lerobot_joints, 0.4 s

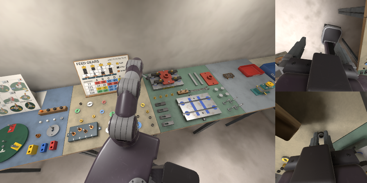R joints 80 69 17 50 0 44 -77, 155 -705 20, 0 0 -100, -4 -100 0, 20. L joints 18 16 6 126 0 33 -18, 356 281 237, 0 0 -100, 0 -100 0, 94. Torso joints 820. Base. Head -72 54. Camera -37 -73 826, 18 -55 -81, -95 -30 0
{"right_j1.pos": 79.8, "right_j2.pos": 69.4, "right_j3.pos": 16.9, "right_j4.pos": 49.5, "right_j5.pos": 0.4, "right_j6.pos": 44.0, "right_j7.pos": -77.5, "right_grip.pos": 21, "left_j1.pos": 17.8, "left_j2.pos": 16.4, "left_j3.pos": 5.6, "left_j4.pos": 125.6, "left_j5.pos": 0.0, "left_j6.pos": 32.5, "left_j7.pos": -17.9, "left_grip.pos": 100, "t1.pos": 820.3, "forward.pos": 0.0, "left.pos": 0.0, "turn_left.pos": 0.0, "pan.pos": -72.3, "tilt.pos": 54.4}

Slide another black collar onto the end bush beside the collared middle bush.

{"right_j1.pos": 76.4, "right_j2.pos": 45.9, "right_j3.pos": 31.0, "right_j4.pos": 74.3, "right_j5.pos": 0.3, "right_j6.pos": 28.7, "right_j7.pos": -74.7, "right_grip.pos": 0, "left_j1.pos": 17.8, "left_j2.pos": 16.4, "left_j3.pos": 5.6, "left_j4.pos": 125.6, "left_j5.pos": 0.0, "left_j6.pos": 32.5, "left_j7.pos": -17.9, "left_grip.pos": 100, "t1.pos": 820.3, "forward.pos": 0.1, "left.pos": 0.0, "turn_left.pos": 0.0, "pan.pos": -72.3, "tilt.pos": 54.4}
